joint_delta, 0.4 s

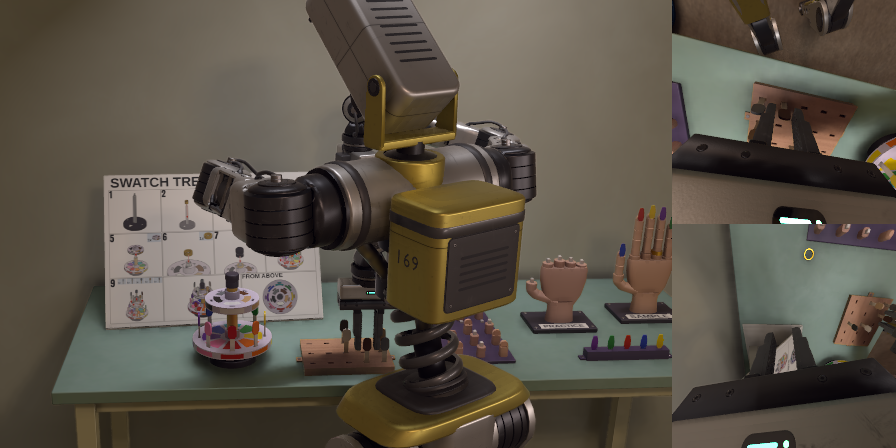R joints 81 46 -69 87 -98 104 141, 500 -260 232, 0 0 -100, -98 20 0, 24. L joints 84 -11 -113 97 84 -70 -100, 249 -103 54, -4 3 -100, 50 87 0, 24. Torso joints 432. Base. Camera -931 851 774, 76 -57 -31, -59 -81 3

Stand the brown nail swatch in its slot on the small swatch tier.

L501500501501500500501490 B500500500
